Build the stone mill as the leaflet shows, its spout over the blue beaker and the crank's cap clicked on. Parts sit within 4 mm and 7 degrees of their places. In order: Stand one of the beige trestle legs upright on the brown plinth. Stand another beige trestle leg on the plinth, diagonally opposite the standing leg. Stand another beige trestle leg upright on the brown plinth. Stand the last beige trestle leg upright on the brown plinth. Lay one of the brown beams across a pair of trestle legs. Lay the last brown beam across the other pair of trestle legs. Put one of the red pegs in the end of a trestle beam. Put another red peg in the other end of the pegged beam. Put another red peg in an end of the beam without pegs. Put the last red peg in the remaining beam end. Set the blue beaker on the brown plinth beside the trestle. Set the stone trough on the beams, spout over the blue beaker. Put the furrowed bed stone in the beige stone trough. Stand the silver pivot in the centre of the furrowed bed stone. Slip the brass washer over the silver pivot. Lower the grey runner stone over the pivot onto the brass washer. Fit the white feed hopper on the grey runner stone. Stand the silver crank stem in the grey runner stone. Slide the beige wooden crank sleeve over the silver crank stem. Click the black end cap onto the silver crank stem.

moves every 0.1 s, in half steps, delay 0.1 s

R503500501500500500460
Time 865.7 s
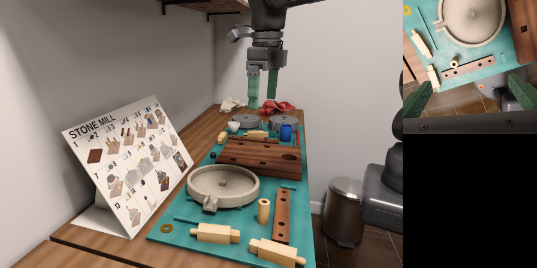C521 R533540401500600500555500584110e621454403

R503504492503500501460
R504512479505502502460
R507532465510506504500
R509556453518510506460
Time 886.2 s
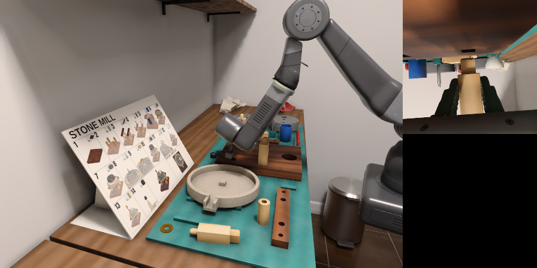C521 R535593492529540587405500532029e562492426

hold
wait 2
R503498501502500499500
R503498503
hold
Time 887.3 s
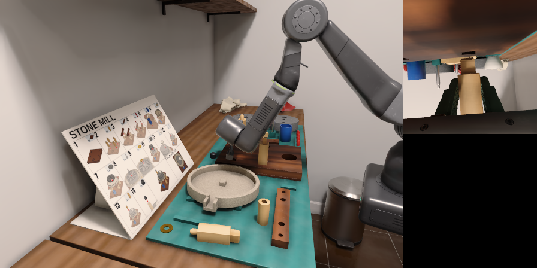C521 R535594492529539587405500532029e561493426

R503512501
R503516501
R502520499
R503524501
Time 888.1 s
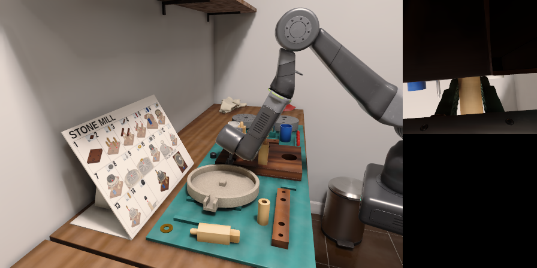C521 R535601492529539588405499532029e558498427

R503502501500500500511
hold
hold
hold
hold
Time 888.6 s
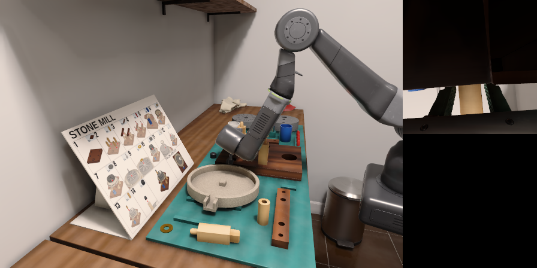C521 R535602492529539587405500532040e557499428

hold
R502490499
R502476499
R502458499
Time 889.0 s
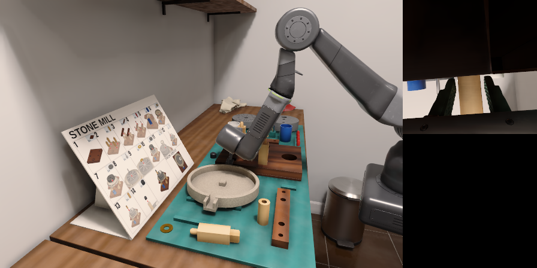C521 R535600492529539588405499532040e558498428

R502442499
R502434499
R503432501
R503432501
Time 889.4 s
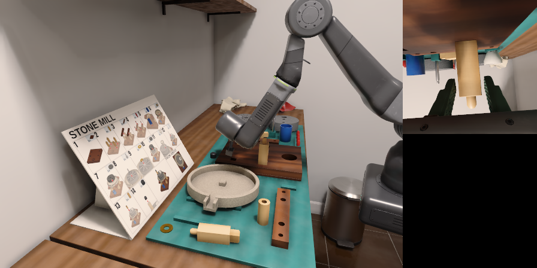C521 R535586492529539587405499532040e565488425

R502432499
R498436484495502493500
R492440460487502484500
R486456436479502476497
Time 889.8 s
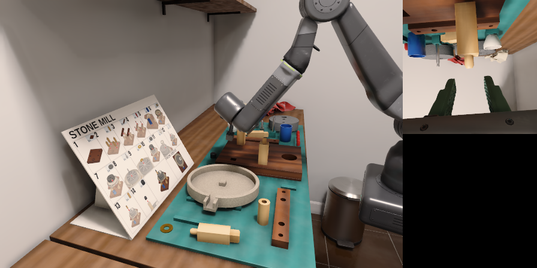C521 R534574490531540586405504532040e571482423

R483482423476504473500
R480504422475502471500
R481514423472500475500
R485516428471498477500
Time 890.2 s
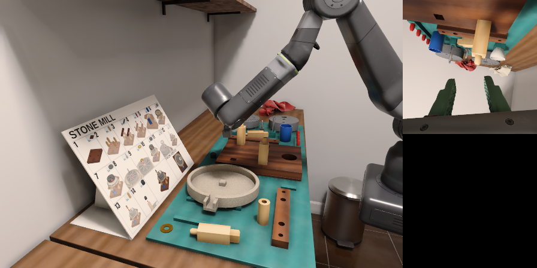C521 R529572472542549576410531529040e570481413

R486514430469498478500
R484514435468496481500
R485516437467494483500
R485514437467492483500
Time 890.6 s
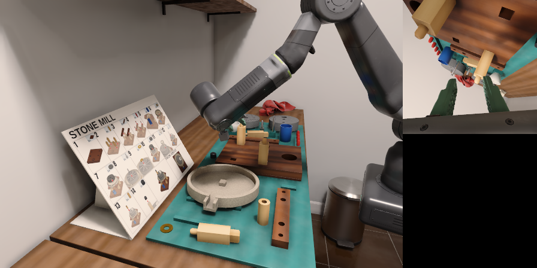C521 R526575457548559565415550517037e568483407

R485514439467492483500
R485512439468492485500
R486512441466490486500
R486512441467488488500
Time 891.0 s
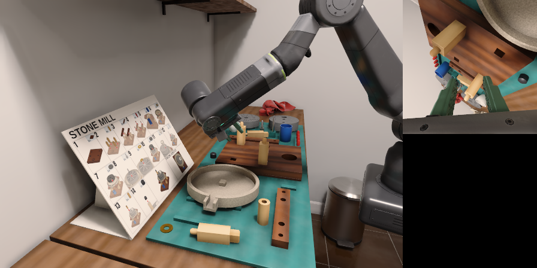C521 R522578445551567555421561500037e566485404

R487514443468486490500
R486512441468486490500
R484512442466486490500
R485512443466486490500
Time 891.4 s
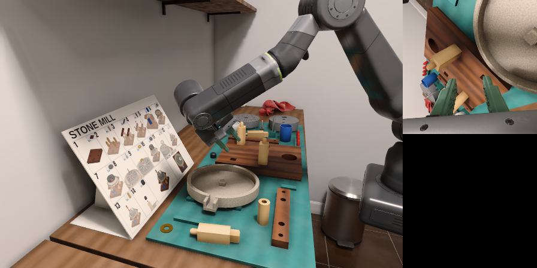C521 R518581430552575541428564473037e565487399

R487512443468484492500
R486512441468484492500
R486510441467482494500
R484510442468482496500
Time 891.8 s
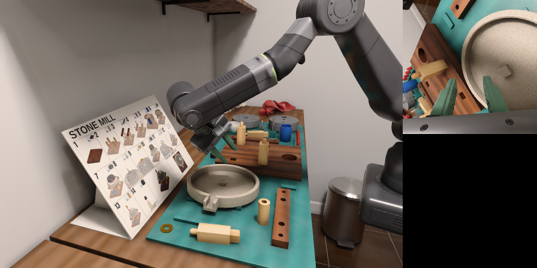C521 R515584419553579530436560452037e563489397

R485510439468482496500
R485512439467482494500
R485512439467482494500
R483510438468480496500
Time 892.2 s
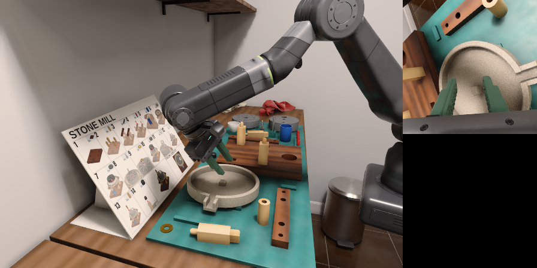C521 R511587406553583518447549430037e562492394

R484510435469480498500
R483512433469480498500
R482512432470480500500
R481514428470478500500
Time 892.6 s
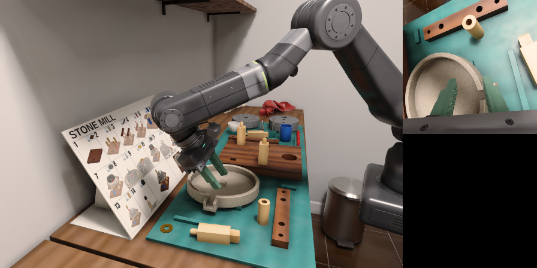C521 R507590391553585507460531414037e559496390

R480514426468478500500
R480524426470480500500
R481532428471480499500
R486538441476484499500
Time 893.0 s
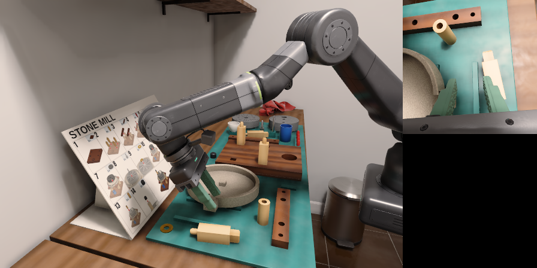C521 R502594375553585496475511404037e556503384

R494538464483490501500
R498528486489496500500
hold
hold
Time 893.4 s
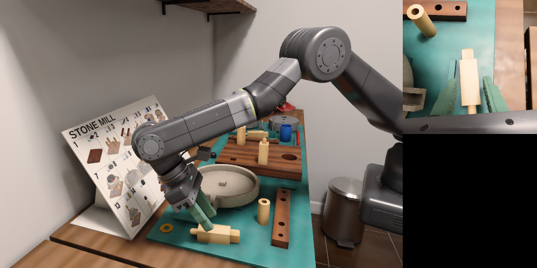C521 R500601368554584490482500402037e552510381

hold
hold
R501508502501500502500
R501516502
R503526501
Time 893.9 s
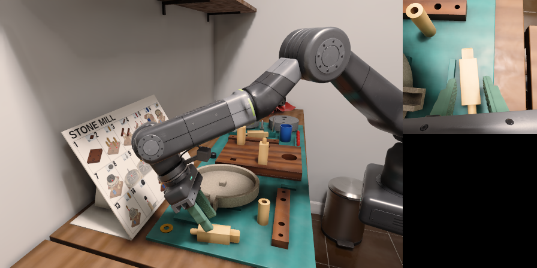C521 R500602368553584490482500402037e552511381

R503532501
R503534501
R503530501
R503516501
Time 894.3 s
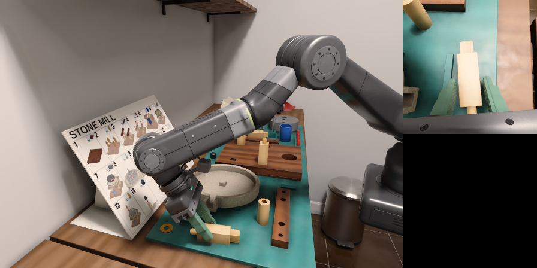C521 R500609368553584490482500402037e550514381

hold
hold
R502498499500500500463
hold
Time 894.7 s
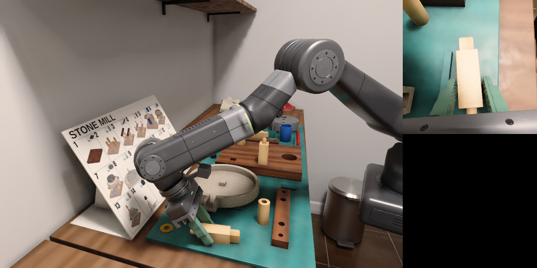C521 R500611368553584490482500402037e550516381

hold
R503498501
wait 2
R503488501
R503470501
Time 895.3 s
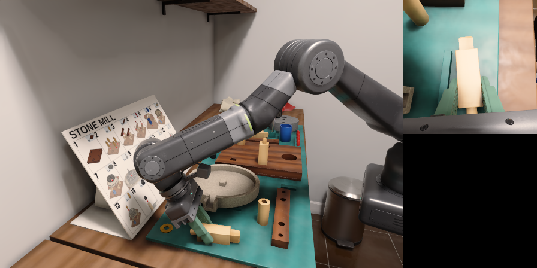C521 R500611368554584490482500402029e550516381

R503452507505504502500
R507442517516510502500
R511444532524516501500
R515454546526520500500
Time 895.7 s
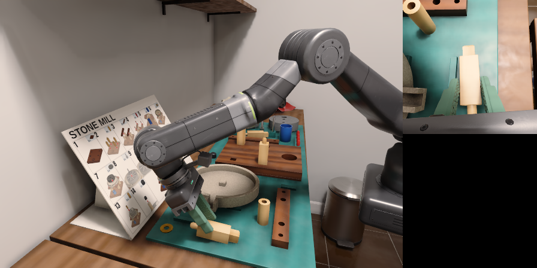C521 R501601371552585494477507403031e553508382

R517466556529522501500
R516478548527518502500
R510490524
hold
